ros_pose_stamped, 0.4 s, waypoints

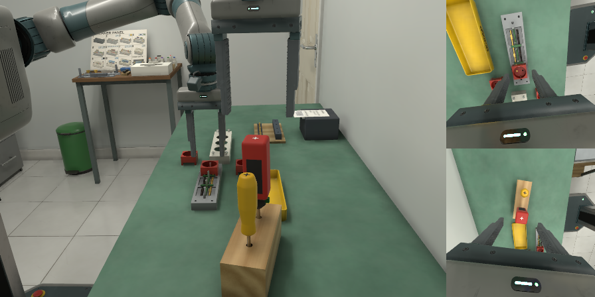R 716 -239 278, 0 0 -100, -98 22 0, 94. L 595 59 80, 0 0 -100, -100 0 0, 63. Base. Camera 697 -825 443, -6 93 -37, 100 5 -4
right_pose: {position: {x: 0.7155, y: -0.2395, z: 0.2783}, orientation: {x: -0.625, y: 0.780, z: 0.000, w: 0.001}}
right_gripper: {position: 0.0936}
left_pose: {position: {x: 0.5953, y: 0.0594, z: 0.0804}, orientation: {x: 0.706, y: -0.708, z: -0.002, w: 0.001}}
left_gripper: {position: 0.0625}
base: {forward: 0.0000, left: 0.0000, turn_left: 0.000}

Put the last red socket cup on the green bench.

right_pose: {position: {x: 0.7156, y: -0.2394, z: 0.2783}, orientation: {x: -0.625, y: 0.780, z: 0.000, w: 0.001}}
left_pose: {position: {x: 0.5978, y: 0.0592, z: 0.0363}, orientation: {x: 0.706, y: -0.708, z: 0.001, w: 0.000}}
base: {forward: 0.0001, left: 0.0000, turn_left: -0.001}
